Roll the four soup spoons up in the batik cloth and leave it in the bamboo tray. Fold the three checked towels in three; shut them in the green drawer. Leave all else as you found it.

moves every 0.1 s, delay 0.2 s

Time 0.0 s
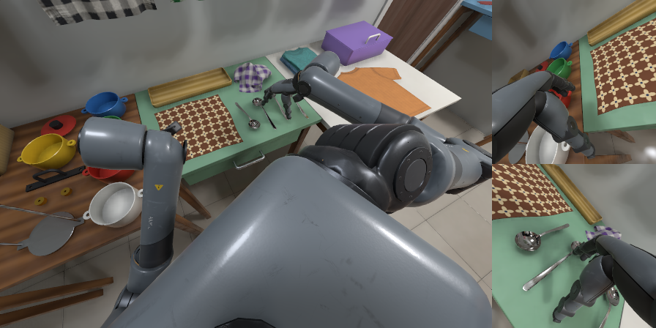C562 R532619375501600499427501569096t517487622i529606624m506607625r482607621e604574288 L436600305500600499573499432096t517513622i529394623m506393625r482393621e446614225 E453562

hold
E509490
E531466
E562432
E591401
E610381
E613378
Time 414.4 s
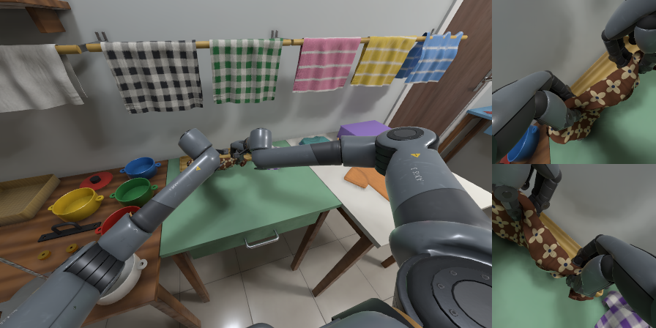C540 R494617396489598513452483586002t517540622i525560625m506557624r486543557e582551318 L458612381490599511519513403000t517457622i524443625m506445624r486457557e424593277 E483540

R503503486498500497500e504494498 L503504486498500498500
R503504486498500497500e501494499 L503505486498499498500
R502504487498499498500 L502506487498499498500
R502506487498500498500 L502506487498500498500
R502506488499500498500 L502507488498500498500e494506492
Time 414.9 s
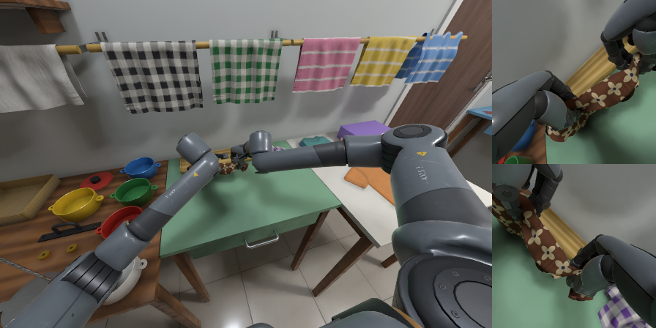C540 R495619390493599510452488587002t517540622i525560625m506557624r486543557e584549317 L459614375493599508520509402000t517457622i524443625m506445624r486457557e423597274 E483540

R502506488499500498500 L502508488498500498500
R502507488498500498500 L502509488498500498500
R502507489 L502509489
R502507489499500499500 L502510490499500498500
R502506489498500498500 L502510490499500498500
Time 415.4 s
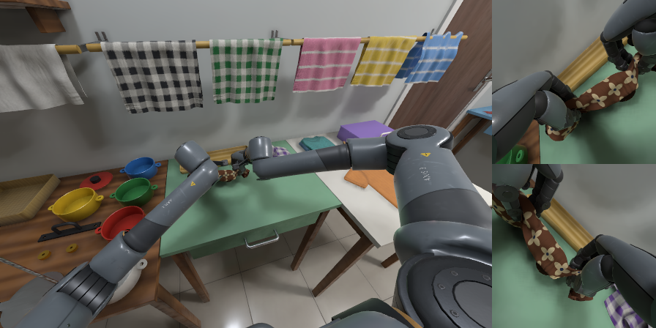C540 R496622383496600507451492587002t517540622i525560625m506557624r486543557e586550316 L460618368497600505521505402000t517457622i524443625m506445624r486457557e421601270 E483540

R502506489 L501511490498500499500
R502506490 L501510490
R502506490498500500500 L502511490498500500500
R502506491 L502511491498500499500
R502506493498500499500 L502511493
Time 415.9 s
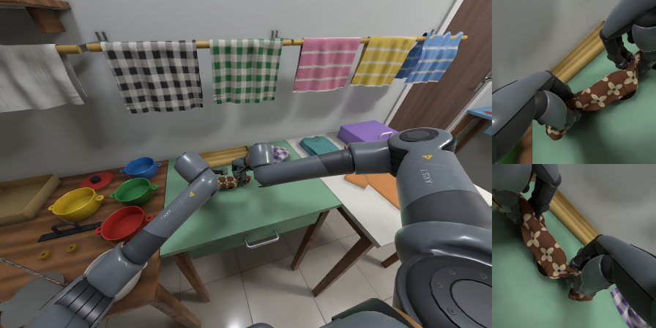C540 R498626377498600505451495587002t517540622i525559625m506557624r486543557e588551316 L461624363499600503521503402000t517457622i524443625m506445624r486457557e421605265 E483540

R501505495 L501510495499500500500
R500503496 L501508497
R501502497 L501506498
R501501499i499490496
hold
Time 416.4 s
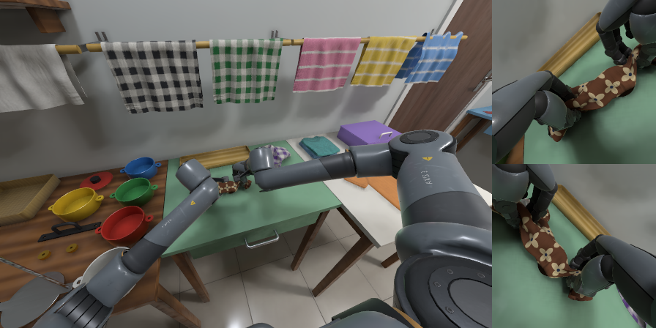C540 R498629374499600502451498587002t517540622i525559625m506557624r486543557e588552315 L462630359500600500521500402000t517457622i524443625m506445624r486457557e420607262 E483540

hold
hold
Rt501514495i499491497m500493497r500500501 Lt502487495i499509497m500505497r500500501
Rt500505499i500496499m500498499r500498504 L499500499t501497498i500503498m500500499r500502504
Rt500496501i500501500m500502500r500499505 Lt500508501i500497500m500495501r500501505
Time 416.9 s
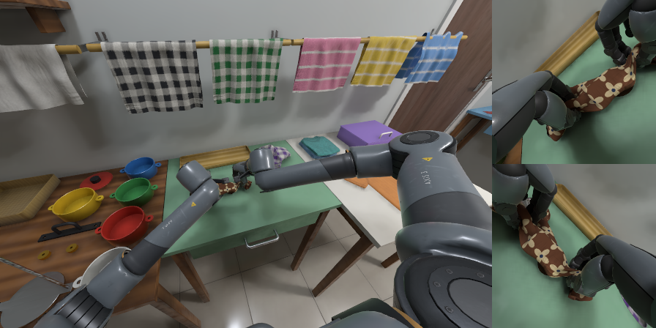C540 R498629373499600502451498587002t517540622i525559624m506557624r486543557e588552315 L462630359500600500521500402000t517457622i524443625m506445624r486457557e420608262 E483540

Rt500493501i500502500m500504500r500498507 L500500500t500511502i500496500m500493501r500502507
Rt500493501m500504501r500500506 Lt500512502i500495500m500494501r500501506
Rr500499504 Lt500506501i500498500
Rt500499500m500501500 L500500500t500502500m500499500r500500502
hold
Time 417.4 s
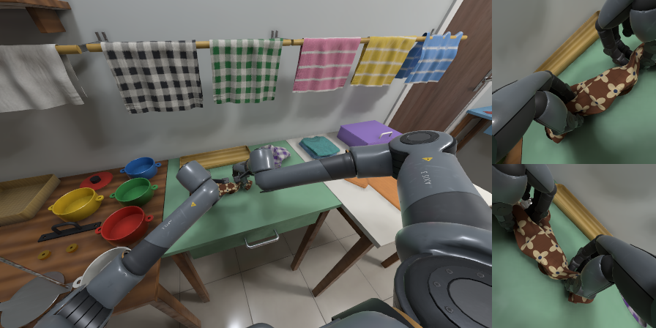C540 R498629373499600502451498587012t517533624i525561624m506561625r487541565e588552315 L462630359500600500521500402013t517468624i525438624m506438624r487460566e420608262 E483540

Rt500494500i501506500m500505500 Lt500506500i501494500m500494500
Rt500489500i501511500m500511500 Lt500511500i501488500m500489500
Rt500490500i501510500m500510500 Lt500512500i501488500m500488500
Lm500493500
Rt500497500
Ri500501500
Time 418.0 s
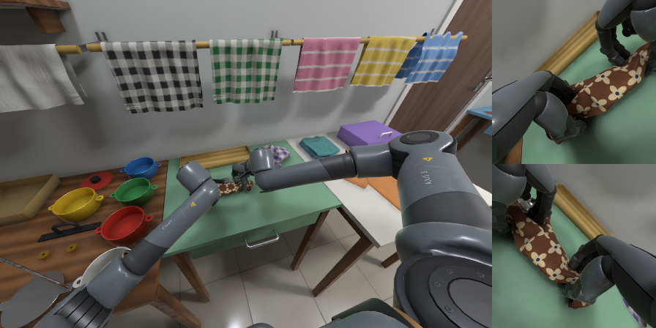C540 R498629373499600502451498587033t517522624i526572624m506572624r487540566e588552315 L462630359500600500521500402037t517480624i526427624m506426624r487460567e420608262 E483540

hold
hold
Rt500496500i500505500m500504500 Lt500505500i500495500m500495500
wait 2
Ri500501500
Rt500499500m500501500
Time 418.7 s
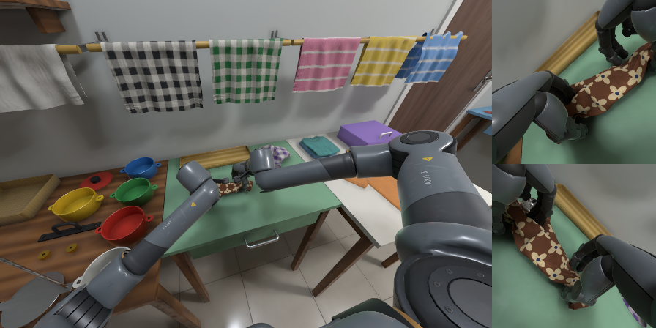C540 R498629373499600502451498587042t517518624i526577624m506576625r487540566e588552315 L462630359500600500521500402047t517485624i526422624m506421625r487460567e420608262 E483540

hold
hold
R500499500 L500499500
R500494500t500499500 L500494500t500501500i500499500m500499500
R500486500t500497500i500502500m500502500 L500486500t500502500i500498500m500498500
R500477500 L500477499t500502500i500498500m500498500
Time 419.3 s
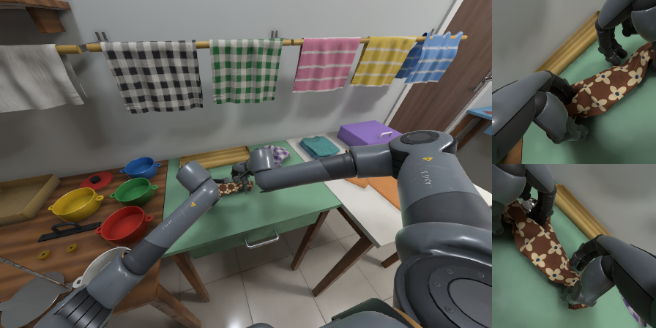C540 R498629373499600502451498587045t517516624i526578624m506578625r487540566e588552315 L462630359500600500521500402050t517486624i527420624m506420625r487460567e420608262 E483540

R500472500500499500500t500499500i500501500m500501500e503482497 L499472499500501500500t500499500i500500501m500501500
R502474502500495500500e504481496 L496472501500506500500t500499500i500501500m500501500
R506478507501491500500t500502500i500498500m500498500 L490477503501511500500t500497500i500503500m500502500
R509482512501488500500t500505500 L483480505501513500500t500496500i500501500
R512485516500487500500t500503500m500498500 L477483506501514500500t501491499i500504499m500504499r500500498
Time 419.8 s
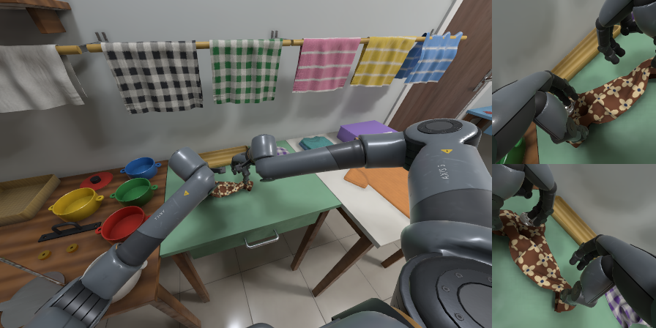C540 R499617374498600502447497585048t517514624i526579624m506579625r487540566e590545314 L461618359500600501515501401051t517487624i527420625m506420624r487460567e419605265 E483540

R515488518500488500500t500503500i500499500m500498500 L474486506502515500500t500497500i500504500m500504500r500501500
R515491518501488501500t501509499i500495500m500495499r500500498 L473489506502515500500t500496500m500503500r500500499
R513494516501487501500t500500499i500500501m500499500r500500501 L476493505501515500500t499500500r500500501
R512496513501488500500t500505499i500497500m500497500r500500499 L479495503501515500500t500498500i500501500m500501500
R510497511501488500500t499498501m500499501r500500501 L481497502501515499500t501492499i500505499m500505499r500500499
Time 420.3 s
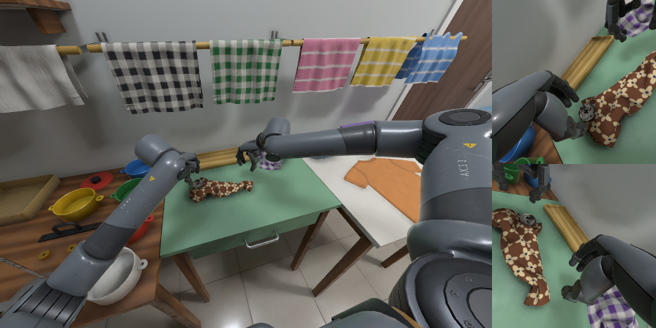C540 R506610383497600503429496570036t517522623i526575625m506574624r487540565e593539311 L448610363500600504487504401040t517480623i526424625m506424624r487460566e410600264 E483540

R510497510501488501500t500503500i500497499m500499500 L482498501500515499500t500501500i500501500m500500501r500500501
R508498508500489501500t500499501i500499500m500499500 L485499501500514500500t500496500i500503500m500502500r500500499
R507499506500491500500i500501500 L487499501501513500500t499502501i500501501r500500501
R506500504500493500500t500503500i500499500m500498500r500500499 L491499500501510500500t500498500i500501500
R504499503500495500500t500500499i500499500m500499500r500500501 L494499499500506500500t500502500m500501500
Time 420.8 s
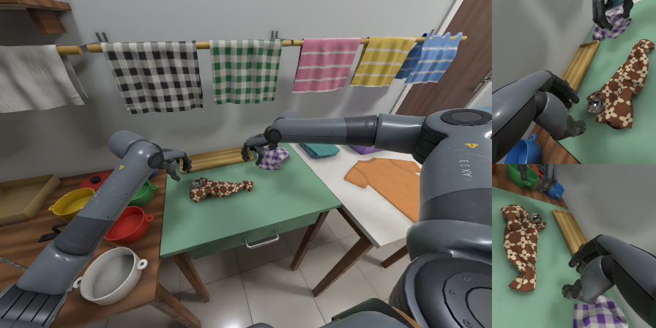C540 R511609388495600503415495553034t517522624i526573624m506573625r487540566e592539311 L439609364502600505460505408033t517476623i526428624m506427624r487460566e404596262 E483540

R501499501500497500500t500499500 L497499499500503500500
R500500500t500498500r500500501
hold
hold
L502501499497499498500t500503500i500497500m500497500
L505501499494499496500
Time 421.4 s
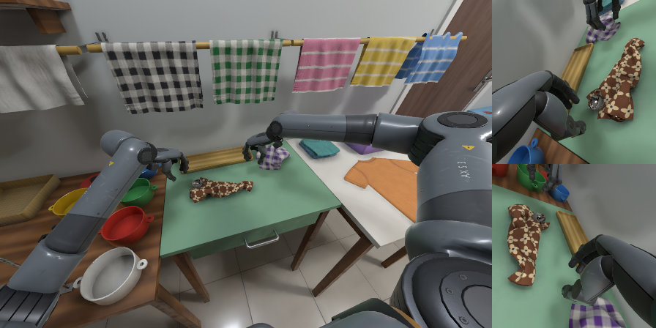C540 R513609389495600502412495547034t517522623i526572624m506572624r487540567e592541312 L437609363502600505453506412034t517478623i526428624m506428624r487460567e402595261 E483540

L507502498490500493500t500508500i501492500m500492500
L508505497487500491500t500503500i500498500m500498500
L507508498487499491500t500506500i501494500m500494500
L507509499487499491500t500502500i500498500m500498500
L505511499486499491500t500507500i501493500m500493500
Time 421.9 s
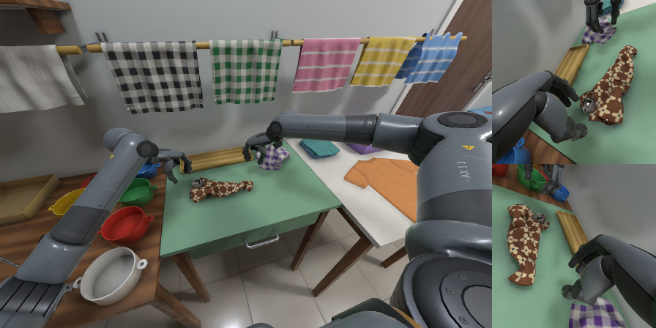C540 R513609389495600503412495548034t517521623i526572624m506572624r487540567e592541312 L440610362512599491454498411046t517484623i526422625m506422624r487460567e404593265 E483540

L504512500487499491500t500502500i500498500m500498500
L503515501490499493500t500507500i501494500m500494500
L503517501493500495500t500510500i501490500m500490500
L502518501t500514500i501487500m500486500
L501517501
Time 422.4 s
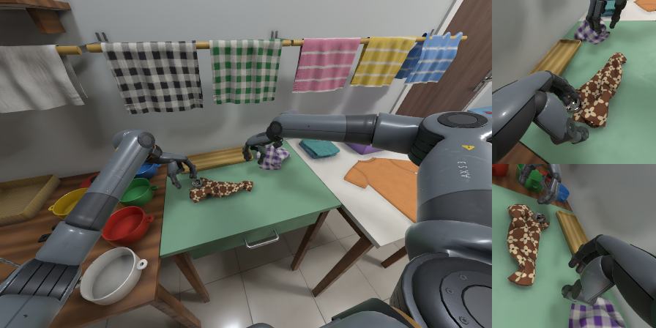C540 R513609389495600503412495548034t517521623i526572624m506572624r487540567e592541312 L443616361528591469454485413057t517490624i527416625m506416624r487460567e409591270 E483540

L501513500
L500509500m500499500
L500505500
hold
hold
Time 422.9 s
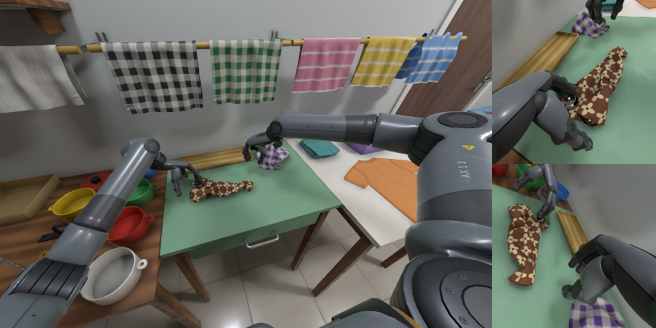C540 R513609389495600503412495548034t517521623i526572624m506572624r487540567e592541312 L444624361530589466453483413085t516504623i528403625m506403624r487460567e411593270 E483540

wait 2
L500501500
L500502500
L500504500
L500504500
L500504500
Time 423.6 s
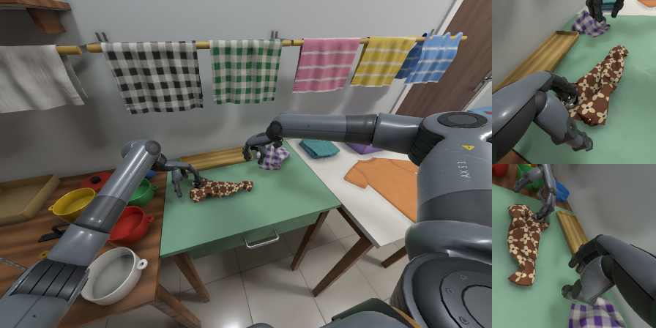C540 R513609389495600502412495548034t517521623i526572624m506572624r487540567e592541312 L444625361530589467453483413085t516504623i528403625m506403624r487460567e411593270 E483540

L500504500
hold
L500502499
hold
hold
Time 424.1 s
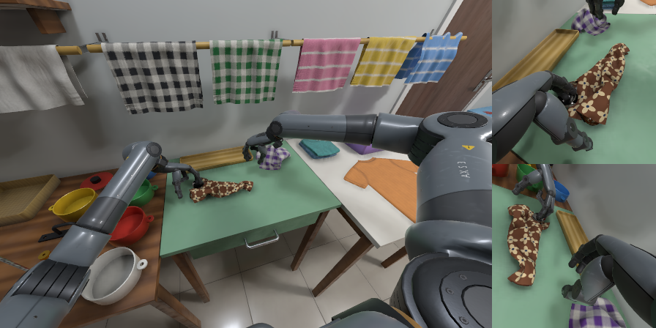C540 R513609389495600503412495548034t517521623i526572624m506572624r487540567e592541312 L444627362530589467453483413085t516504623i528403625m506403624r487460567e411594270 E483540

hold
hold
L499501502m500499501
L499501504
L498501506
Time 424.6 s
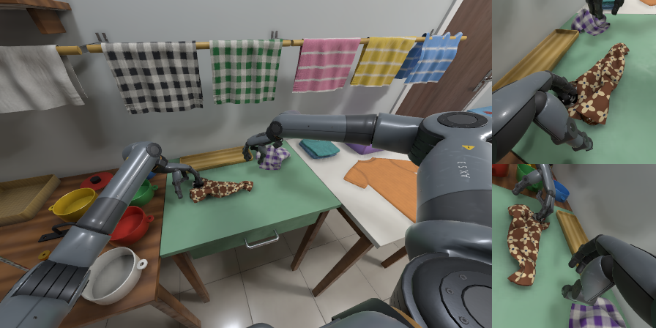C540 R513609389495600503412495548034t517521623i526572624m506572624r487540567e592541312 L444627362530590467453484413085t516504623i528403625m506403624r487460567e411594270 E483540

L498502507
L497502508
L497501508m500498500
L497501508
L498501508
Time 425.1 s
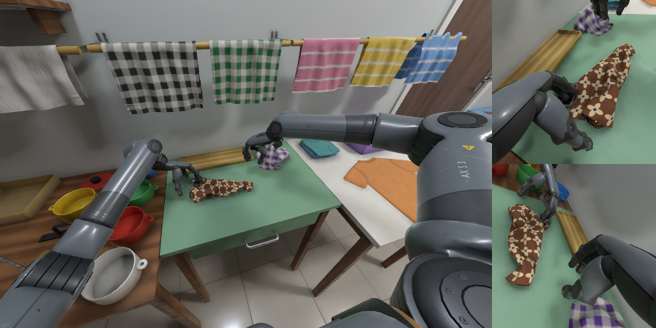C540 R513609389495600503412495548034t517521623i526572624m506572624r487540567e592541312 L443627365530589467453484413084t517504623i528403625m506403625r487460567e413591273 E483540

L498500508
L498500508
L498500508
L498500507m500501499
L498499505
